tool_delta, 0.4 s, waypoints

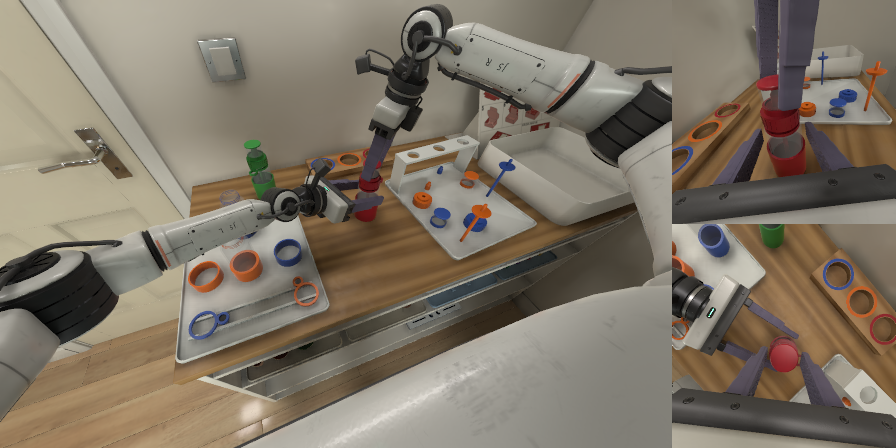R 89 317 460, -18 98 9, 49 1 87, 56. L 84 394 460, 74 37 56, 61 0 -80, 72. Base. Head -20 49. Camera 1343, 0 75 66, 100 0 0

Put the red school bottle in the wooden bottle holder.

R508499464500501501500 L505490445504501498500 B500500500
